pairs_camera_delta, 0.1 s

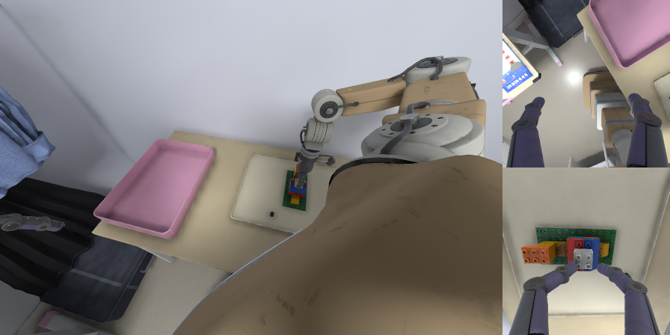R 188 48 658, -1 65 76, -25 73 -63, 30, tips 0 -22 145, 0 25 146. L -408 145 268, 0 63 78, 71 -55 44, 126, tips 0 75 146, 0 -74 147. Base. Head -45 51. Camera 1390, 0 -63 -78

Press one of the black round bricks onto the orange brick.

R: position x=-32 y=+21 z=-22 rotation rx=+0.4 ry=+0.0 rz=-0.8 grip=-30 thumb thumb_x=+0 thumb_y=+10 thumb_z=-4 index index_x=+0 index_y=-16 index_z=-6 | L: position x=+0 y=+0 z=+0 rotation rx=+0.1 ry=+0.1 rz=+0.0 | base forward=+0 left=+0 turn_left=+0.0
